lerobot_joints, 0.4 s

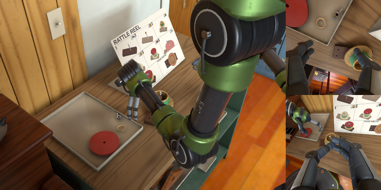R joints 4 -3 106 71 -101 39, 509 -54 237, 52 64 -57, 70 -70 -13, 0, tips 0 -3 145, 12 5 147, -12 5 146. L joints 4 2 96 30 -70 131, 528 201 103, 0 0 -100, 74 -67 0, 104, tips 0 63 146, 12 -59 147, -12 -59 147. Torso joints 800. Base. Camera -257 569 941, 67 -33 -67, -44 -90 0
{"right_j1.pos": 4.0, "right_j2.pos": -3.0, "right_j3.pos": 105.8, "right_j4.pos": 71.3, "right_j5.pos": -101.0, "right_j6.pos": 39.3, "right_grip.pos": 0, "right_thumb_x.pos": 0.0, "right_thumb_y.pos": -3.1, "right_thumb_z.pos": 144.5, "right_index_x.pos": 11.5, "right_index_y.pos": 5.1, "right_index_z.pos": 146.5, "right_middle_x.pos": -11.5, "right_middle_y.pos": 5.2, "right_middle_z.pos": 146.4, "left_j1.pos": 4.0, "left_j2.pos": 1.7, "left_j3.pos": 96.1, "left_j4.pos": 29.5, "left_j5.pos": -69.9, "left_j6.pos": 130.7, "left_grip.pos": 83, "left_thumb_x.pos": 0.0, "left_thumb_y.pos": 62.8, "left_thumb_z.pos": 145.9, "left_index_x.pos": 11.5, "left_index_y.pos": -58.7, "left_index_z.pos": 147.0, "left_middle_x.pos": -11.5, "left_middle_y.pos": -58.6, "left_middle_z.pos": 146.8, "t1.pos": 800.1, "forward.pos": 0.0, "left.pos": 0.0, "turn_left.pos": 0.0}

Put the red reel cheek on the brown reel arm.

{"right_j1.pos": 4.0, "right_j2.pos": -3.0, "right_j3.pos": 105.7, "right_j4.pos": 71.3, "right_j5.pos": -101.0, "right_j6.pos": 39.3, "right_grip.pos": 0, "right_thumb_x.pos": 0.0, "right_thumb_y.pos": -2.0, "right_thumb_z.pos": 143.9, "right_index_x.pos": 11.5, "right_index_y.pos": 3.3, "right_index_z.pos": 146.1, "right_middle_x.pos": -11.5, "right_middle_y.pos": 3.3, "right_middle_z.pos": 146.0, "left_j1.pos": 21.0, "left_j2.pos": 0.4, "left_j3.pos": 94.2, "left_j4.pos": 35.9, "left_j5.pos": -76.4, "left_j6.pos": 114.0, "left_grip.pos": 100, "left_thumb_x.pos": 0.0, "left_thumb_y.pos": 74.6, "left_thumb_z.pos": 145.3, "left_index_x.pos": 11.5, "left_index_y.pos": -74.3, "left_index_z.pos": 147.0, "left_middle_x.pos": -11.5, "left_middle_y.pos": -74.3, "left_middle_z.pos": 146.8, "t1.pos": 800.1, "forward.pos": 0.1, "left.pos": 0.1, "turn_left.pos": 0.0}
